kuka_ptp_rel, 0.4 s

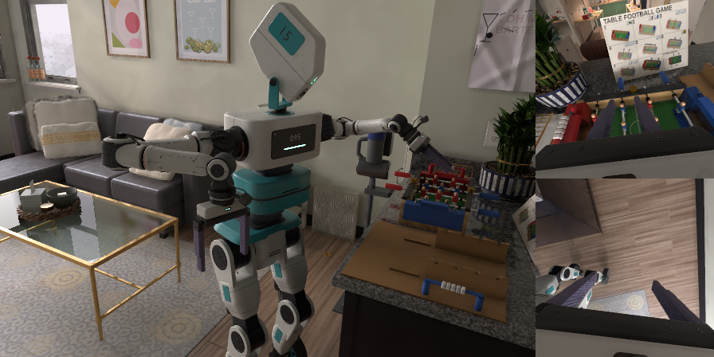R joints 52 99 -49 133 -84 89 -144, 287 -389 78, 0 0 -100, 0 -100 0, 128. L joints 115 123 -102 125 -120 56 29, 400 598 173, 76 31 -57, 38 -93 -1, 45. Torso joints 386. Base. Camera 1098 -936 655, -71 62 -34, 65 76 2

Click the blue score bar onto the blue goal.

L: PTP_REL {A1 0.69, A2 -13.13, A3 -6.11, A4 7.88, A5 -12.72, A6 7.52, A7 22.86}
